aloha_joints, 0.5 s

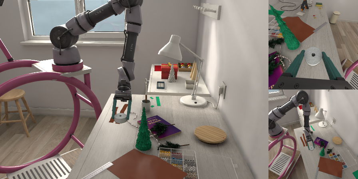R joints 49 57 -15 129 -123 44 2, 262 -568 100, -54 -51 -66, -69 72 0, 61. Camera -338 -1429 646, 58 73 -36, 78 -63 -1
[0.855, 1.003, -0.268, 2.260, -2.151, 0.763, 0.043, 0.76]

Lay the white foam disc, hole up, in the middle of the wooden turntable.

[0.780, 0.941, -0.289, 2.067, -1.971, 0.678, -0.293, 0.73]
